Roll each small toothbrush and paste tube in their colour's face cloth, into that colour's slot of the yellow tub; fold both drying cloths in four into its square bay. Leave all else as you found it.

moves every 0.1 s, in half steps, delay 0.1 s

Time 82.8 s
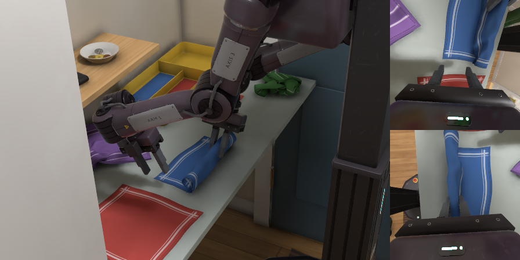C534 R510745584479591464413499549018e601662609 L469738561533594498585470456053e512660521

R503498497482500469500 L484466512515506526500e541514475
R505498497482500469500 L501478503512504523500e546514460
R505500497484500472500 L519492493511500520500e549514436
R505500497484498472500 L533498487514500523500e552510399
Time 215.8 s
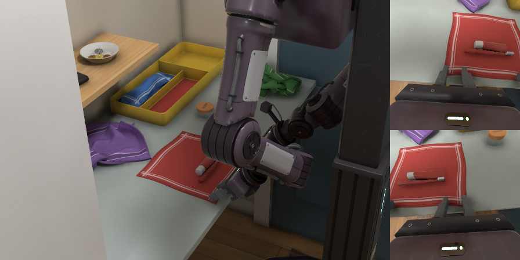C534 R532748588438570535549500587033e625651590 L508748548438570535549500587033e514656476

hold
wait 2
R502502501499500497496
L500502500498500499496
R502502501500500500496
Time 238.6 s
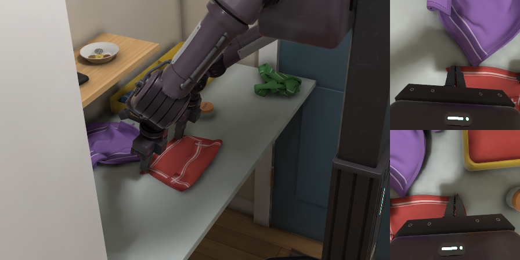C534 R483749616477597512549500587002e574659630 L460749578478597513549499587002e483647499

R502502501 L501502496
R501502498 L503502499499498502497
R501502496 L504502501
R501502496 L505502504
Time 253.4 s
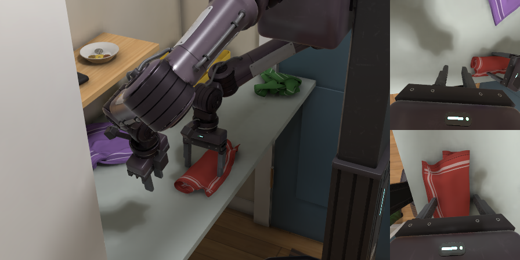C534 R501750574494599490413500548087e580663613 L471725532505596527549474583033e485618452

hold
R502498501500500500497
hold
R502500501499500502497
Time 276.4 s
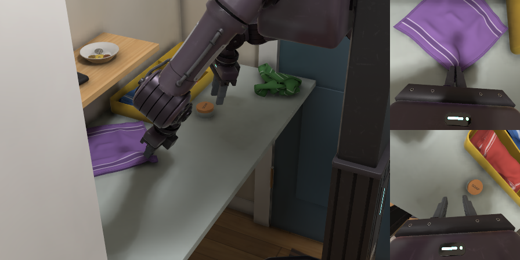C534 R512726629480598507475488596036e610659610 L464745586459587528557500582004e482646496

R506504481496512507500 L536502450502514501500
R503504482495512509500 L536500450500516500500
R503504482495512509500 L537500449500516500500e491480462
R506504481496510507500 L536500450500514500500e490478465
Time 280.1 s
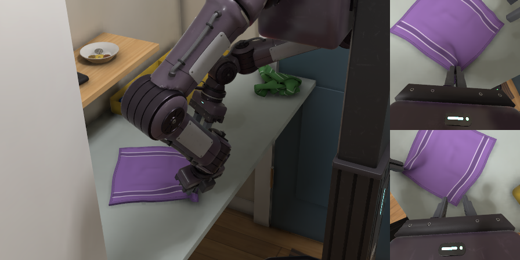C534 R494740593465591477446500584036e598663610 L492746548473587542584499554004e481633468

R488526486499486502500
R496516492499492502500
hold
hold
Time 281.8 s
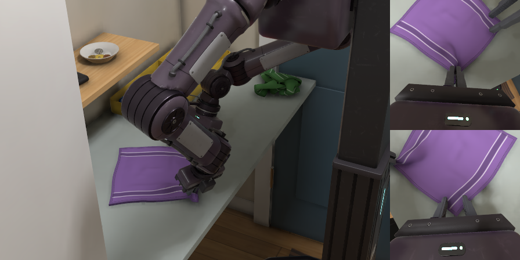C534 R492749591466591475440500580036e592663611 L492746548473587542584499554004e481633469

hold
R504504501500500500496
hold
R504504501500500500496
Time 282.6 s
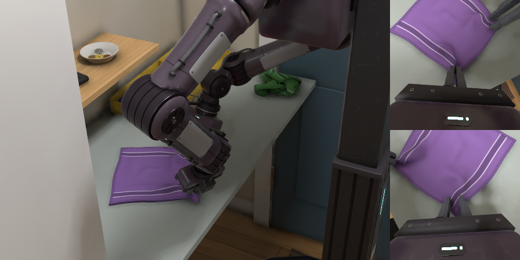C534 R492749591466591475440500580021e592663611 L492746548473586542584499554004e481633469

hold
R504504501502500501496
hold
R504504501501500498496
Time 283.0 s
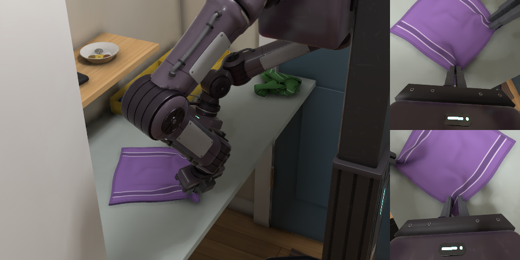C534 R492749591466591475440499580014e592663611 L492746548473586543584499554004e481633469

hold
R503504503500500500497
hold
R503504503500500500497
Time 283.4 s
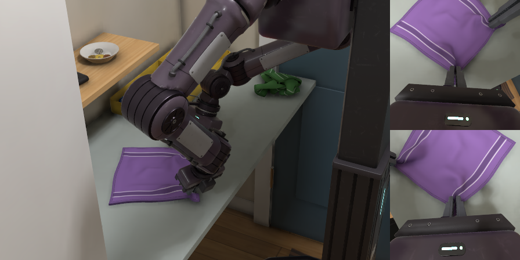C534 R492749591466590474440500580006e592663611 L492746548473586543584499554004e481633469

hold
hold
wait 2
R503504503503502499506
hold
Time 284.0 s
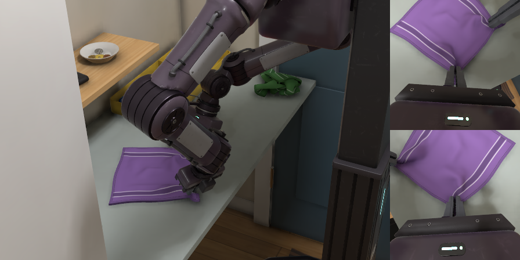C534 R492749591466591475440500580004e592663611 L492746548473586543584499554004e481633469

hold
R503504503500500500500
hold
hold
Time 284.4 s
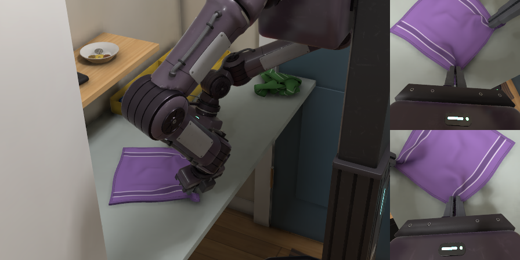C534 R492749591466590475440500580004e592663611 L492746548473586543584499554004e481633469

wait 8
R510490503501502498500 L502486501496502499500
R513476504503506497500 L501470503494504498500
R517460505503508497500 L502454507494506498500
R520450502501510496500 L503446509494508498500
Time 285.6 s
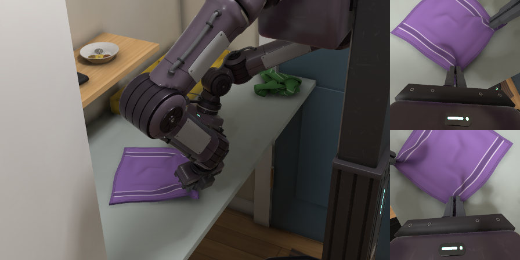C534 R494745591467591477442500582004e596663611 L492741548475588541585500553004e480629466

R520446502501512496500 L503444509492508498500
R520446504503512497500 L503444509492506498500
R520446504503510497500 L501444509493506496500e486468491
R522446503502510494500 L503444509493508496500
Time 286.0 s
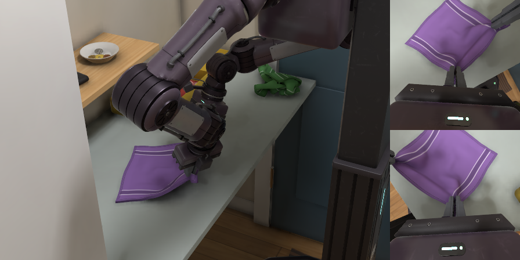C534 R498733592467593481450500586004e603662609 L492729550479590538588501548004e478623463

R522448503502512494500 L503444509492508498500
R520448502501512496500 L504444508492508498500
R520448502501512496500 L503444509493508496500
R520446502501510496500 L503446509493506496500
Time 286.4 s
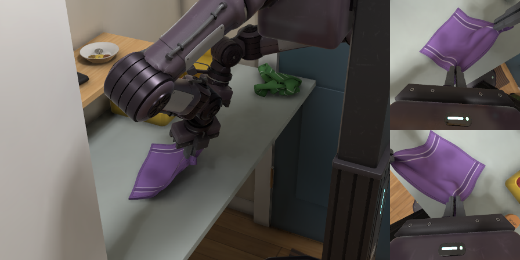C534 R502721592469594485457501590004e608660605 L492716552483593534591501543004e476617461

R520446502501510496500 L503446509493506496500
R520448502502512494500 L501444509492508498500
R520448502504512495500 L503444509492508498500e475488528
R520446502503510497500 L505446510493508496500
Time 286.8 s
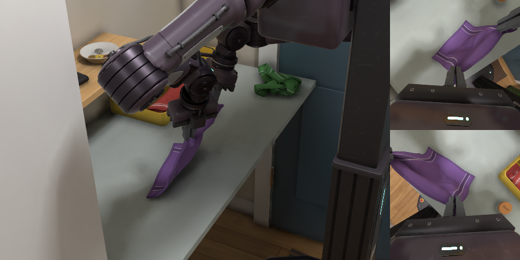C534 R506710593471595489465501594004e611659600 L492704554487595530593501538004e472614464

R522448503501510496500 L503450509493508496500
R522448503501512496500 L505456506492506498500
R520450502501510496500 L503464503494504498500
R516458501501508496500 L503476503494504498500
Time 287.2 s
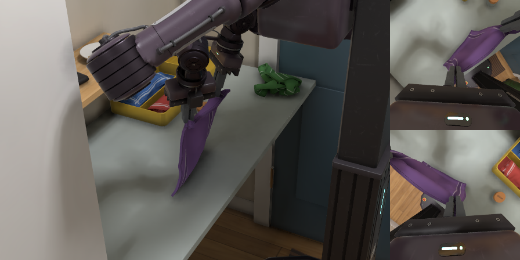C534 R511698593473596492473500596004e613658594 L492693555491596526594500533004e468613470

R514468502501508496500 L501488503
R510476503503506499500 L501496503
R506486500
R504496501
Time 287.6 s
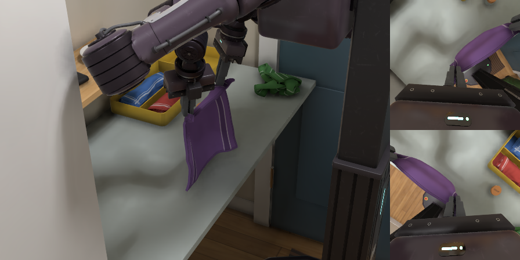C534 R513691593474596495478500597004e614657594 L492691556492597524595500532004e467613472

R504500501
hold
hold
hold
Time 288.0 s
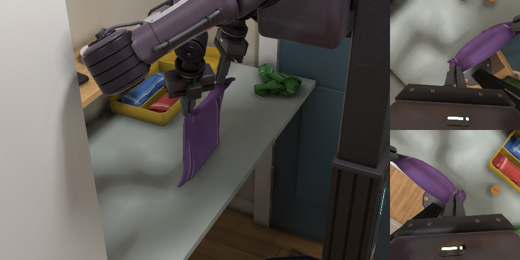C534 R513691593474596494477500597004e614657594 L492691556492597524595500532004e467613472

hold
hold
L503498499
hold
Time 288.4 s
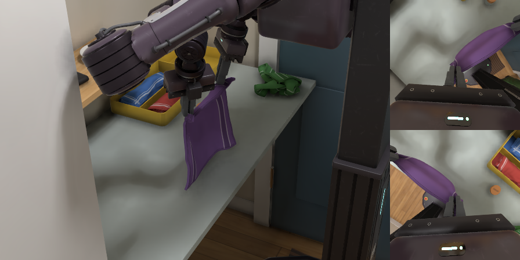C534 R513691593474596494477500597004e614657594 L492691556492597524595500532004e467613472

hold
hold
hold
hold
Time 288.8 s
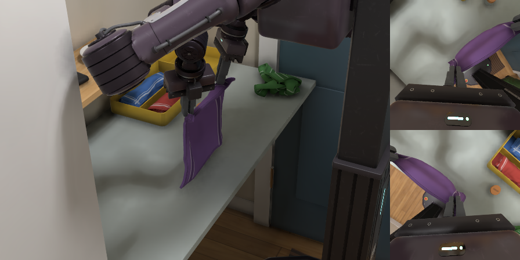C534 R513691593474596494477500597004e614657594 L492691556492597524595500532004e467613472

hold
hold
hold
hold
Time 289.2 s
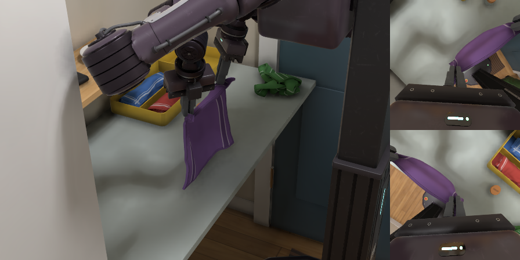C534 R513691593474596494477500597004e614657594 L492691556492597524595500532004e467613472

hold
hold
hold
hold
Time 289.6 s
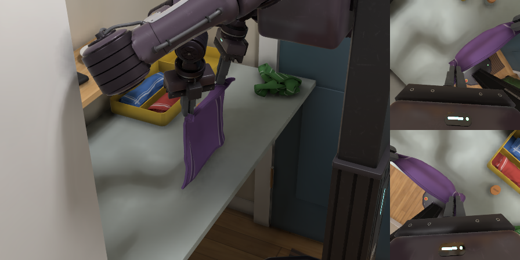C534 R513691593474596494477500597004e614657594 L492691556492597524595500532004e467613472

hold
hold
hold
hold
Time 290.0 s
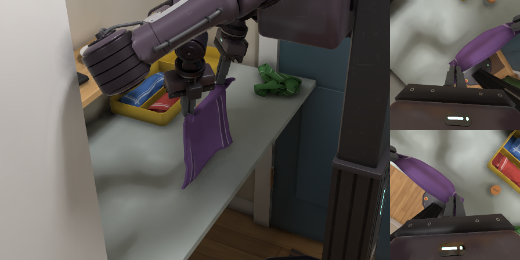C534 R513691593474596494477500597004e614657594 L492691556492597524595500532004e467613472

hold
hold
hold
hold
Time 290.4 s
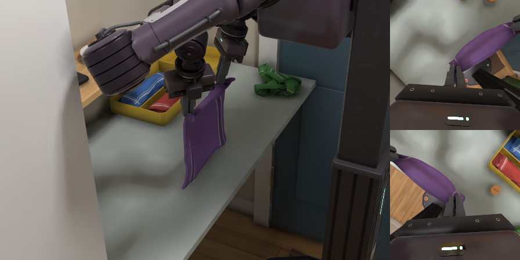C534 R513691593474596494477500597004e614657594 L492691556492597524595500532004e467613472

hold
hold
hold
hold
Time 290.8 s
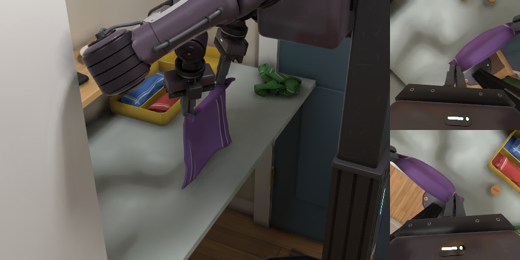C534 R513691593474596494477500597004e614657594 L492691556492597524595500532004e467613472

hold
hold
hold
hold
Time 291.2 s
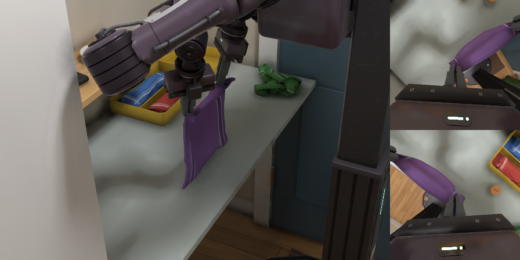C534 R513691593474596494477500597004e614657594 L492691556492597524595500532004e467613472

hold
hold
hold
hold
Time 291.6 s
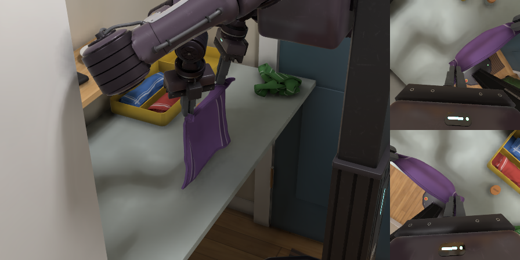C534 R513691593474596494477500597004e614657594 L492691556492597524595500532004e467613472

hold
hold
hold
hold
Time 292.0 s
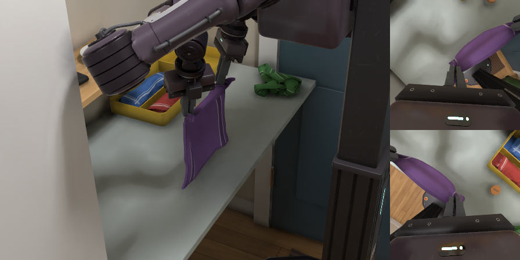C534 R513691593474596494477500597004e614657594 L492691556492597524595500532004e467613472

R499508504 L499508502
R494518506 L494518505
R489526507 L489526507
R487530509 L485530508
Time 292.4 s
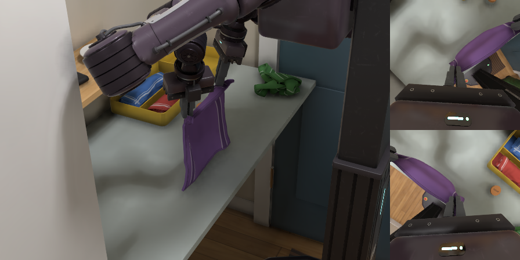C534 R512694594474596494477500597004e613658595 L491694556492597524595500532004e467614472

R484532512 L484530512502500501500
R483530514 L483528514
R481528513 L481528513
R479526514499500502500 L479526512502500501500
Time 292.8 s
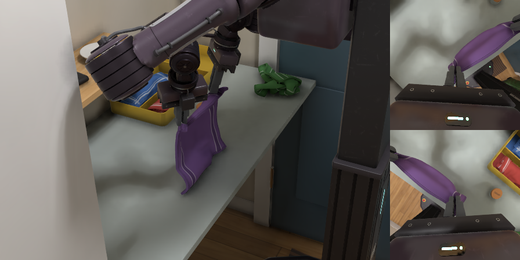C534 R508701596474596494477500597004e609660598 L487701559492596525595500532004e468616472

R479526514 L479526514
R479526514499502502500 L477526514501500503500
R479526514 L477526512501500503500
R479526514499500502500 L479526512502500501500
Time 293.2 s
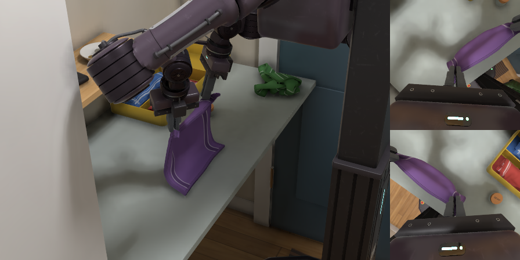C534 R502707600473596494478500598004e605661599 L481707562491596526595500532004e468618474

R479524514 L479526514502500501500
R479524514501500503500 L477526514
R479526514501500504500 L477524512502500501500e496504513
R479526514 L479524514e496504513
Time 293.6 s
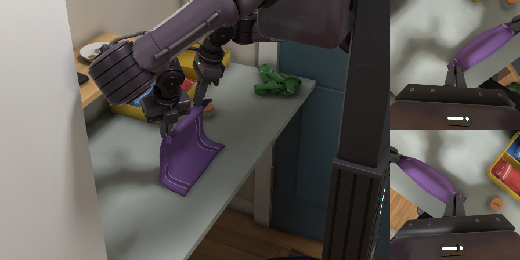C534 R497713603472596494478500597004e601662602 L476714565491596527595500532004e468620476

R479526514 L477524514501500503500e498508514
R479526514499500502500 L479526512501500503500e498510514
R481522513 L481524513502500501500
R484520512 L482520511502500501500
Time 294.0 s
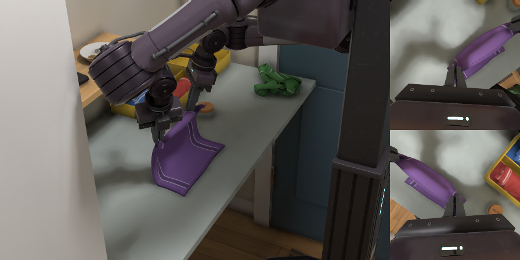C534 R491720606471595493477500597004e596663605 L471720568490595528595500532004e468622479

R487516509 L487514509
R494510506499500502500 L492510506
R499504504
hold
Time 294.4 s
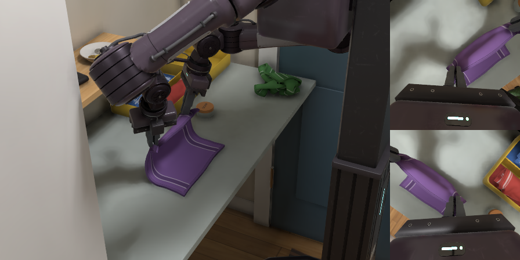C534 R488723607470595493477500597004e594663606 L468723570490595529595500532004e468623481

R502498501
hold
hold
L500500500
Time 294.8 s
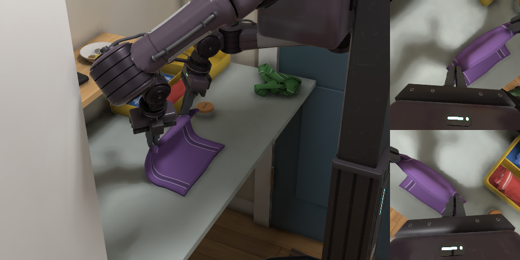C534 R488723607470595493477500597004e594663606 L468723569490595529595500532004e468623481

hold
R506502500 L505500497502500501500
R512506495 L513504493
R519510491501502503500 L518510491502500501500
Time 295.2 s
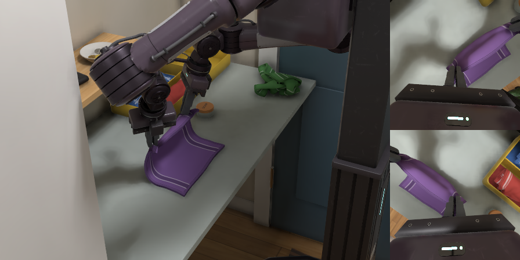C534 R489723607470595493477500597004e595663606 L468723569490595530595500532004e468623480

R524514491501502504500 L524516489503500503500
R526518489499500504500 L527518487
R527518487499500504500 L527518487504502501500
R526518489499500504500 L525516487504500501500
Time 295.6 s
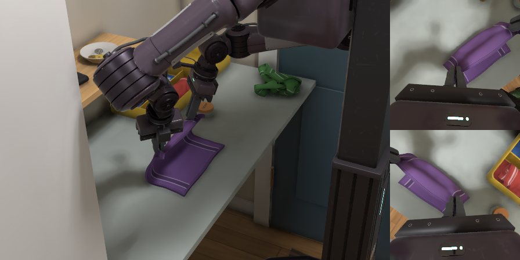C534 R494727605468594493478500597004e601662609 L473727567489594532595500532004e470625477

R526518489499500504500 L525518487504500501500
R524518491499500504500 L525520487504502501500
R524520489499500504500 L523520486504502501500
R522522490501500504500 L523522488503500503500
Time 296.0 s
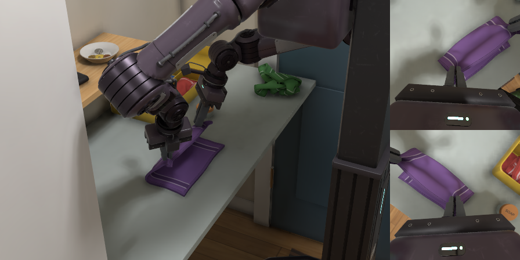C534 R499731602465593492478500597004e606660611 L478731564489593535595500532004e472626475

R521524492 L522524490505500504500
R521526492499498502500e511496497 L520524489506502502500e504506499
R518526491499498504500 L518526489506502502500
R517526493 L516526490506502502500
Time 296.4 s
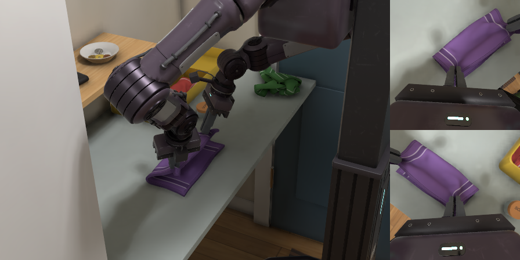C534 R503737600463592491477500597004e610659612 L482737562488592538595500531004e474628474

R516528495499498502500 L518526491504502501500
R514528494499498502500 L515526492504502501500
R514524496499498502500 L513524491505502504500
R511520497 L511518493
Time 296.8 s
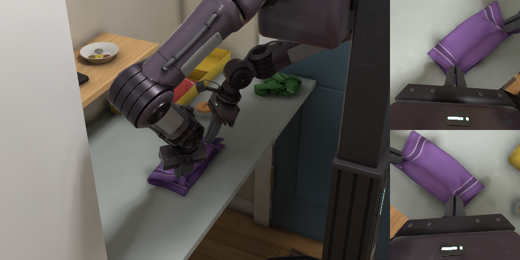C534 R506743598461592490475500597004e611659612 L485743560487590542595500530004e476631474

R509516497 L510514495502502501500
R507510498502498501500 L505510497
hold
R501498503500500500500
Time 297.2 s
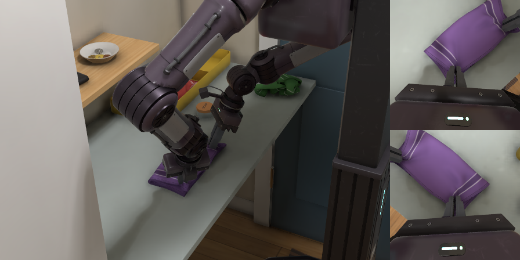C534 R507746598461592490474499597004e611659612 L487746559487589543596500529004e477633474

hold
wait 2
R502500501500500500538 L503498499500500500538
hold
hold
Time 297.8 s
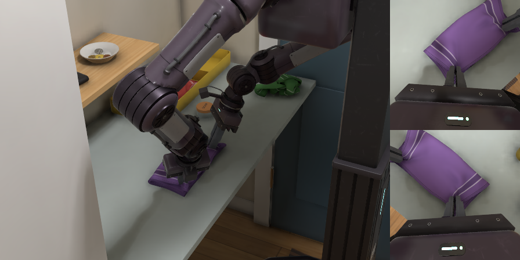C534 R507746598461592490474500597004e610659612 L487746559487589544596499529004e477632474

hold
R503498499
hold
hold
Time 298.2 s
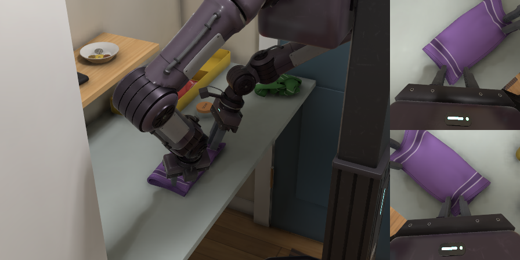C534 R507746598461592490474500597034e610659612 L487746559487589543596500529042e477632474

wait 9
L502500501
hold
hold
hold
R504476501 L503486499
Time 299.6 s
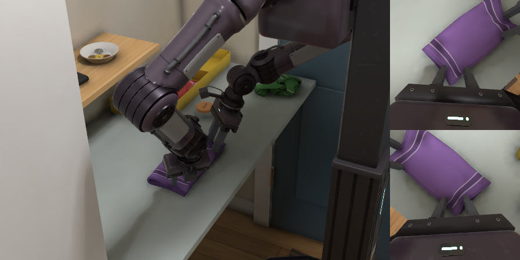C534 R507746598461592490474500597042e610659612 L487746559487589543596500529042e477633474

R504454499500502500500 L503470499
R500450494499510496500 L501458496
R491456489499518491500 L500452492
R482470484498524487500 L496452486497502501500e490466478
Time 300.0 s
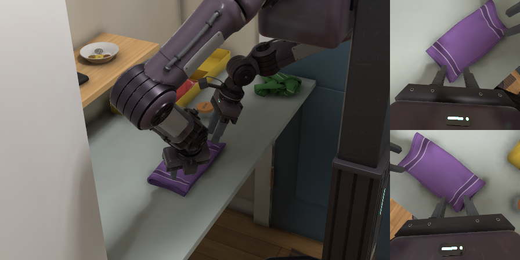C534 R507736597463593492481501598042e612658611 L487738558487589543596500529042e477628470

R480488483498524485500 L491458481496504501500
R487498488499516491500 L493476487496504499500
L499492497
hold
